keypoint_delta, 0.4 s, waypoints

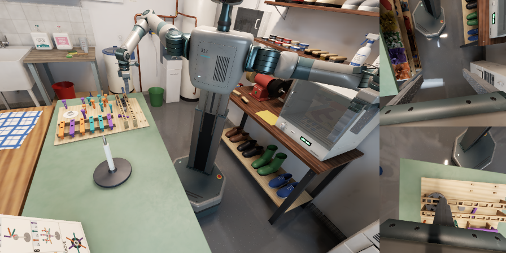R -393 602 1139, 0 100 0, 39 0 -92, 0. L 577 330 463, 0 100 0, 92 0 40, 128. Base. Camera 1595, 6 60 79, 100 -10 0

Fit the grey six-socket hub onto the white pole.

R496523530496501503503501496 L499500500 B500500500
